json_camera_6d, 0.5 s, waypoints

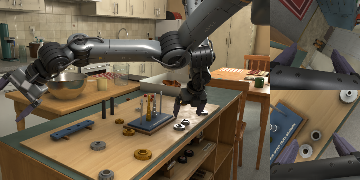R 224 95 1057, -9 74 66, 99 -3 16, 94. L -379 45 733, -73 65 21, -68 -73 -12, 94. Base. Camera 425, 1 -97 -25
{"right": {"position": [0.224, 0.095, 1.057], "rotation": [-0.137, -0.669, 0.730, 0.987, -0.026, 0.161], "gripper": 0.094}, "left": {"position": [-0.379, 0.045, 0.733], "rotation": [-0.079, 0.230, -0.970, -0.676, -0.727, -0.118], "gripper": 0.094}, "base": [0.000, 0.000, 0.000]}

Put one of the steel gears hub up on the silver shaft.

{"right": {"position": [0.224, 0.096, 1.057], "rotation": [-0.137, -0.669, 0.730, 0.986, -0.026, 0.162], "gripper": 0.094}, "left": {"position": [-0.353, 0.048, 0.702], "rotation": [-0.285, -0.028, -0.958, -0.552, -0.812, 0.188], "gripper": 0.094}, "base": [0.000, 0.000, 0.000]}
